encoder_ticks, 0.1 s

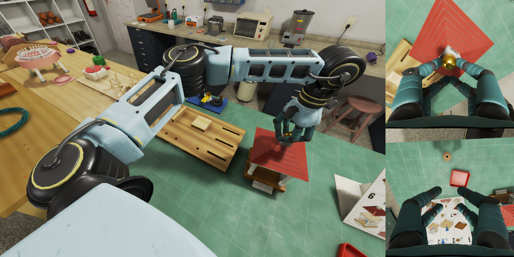R joints 146 79 -121 112 -71 109 114, 378 -369 320, 0 0 -100, -17 99 0, 26, tips 19 -22 131, 19 21 131, -19 22 131, -19 -21 131. L joints 101 17 -92 75 -81 94 -65, 522 45 232, 1 0 -100, -55 -84 0, 19, tips 19 16 130, 19 -19 131, -19 -5 128, -19 5 128. Torso joints 751. Base. Camera 111 53 590, 49 46 -74, 68 -73 0
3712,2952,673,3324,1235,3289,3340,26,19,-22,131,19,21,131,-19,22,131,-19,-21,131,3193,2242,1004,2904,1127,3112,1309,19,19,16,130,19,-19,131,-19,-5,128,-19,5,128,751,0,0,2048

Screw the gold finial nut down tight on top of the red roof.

3712,2951,673,3322,1234,3289,3339,26,19,-21,131,19,21,131,-19,21,131,-19,-21,131,3186,2239,1008,2892,1122,3119,1151,4,19,-4,121,19,13,115,-19,17,115,-19,-17,115,751,0,0,2048
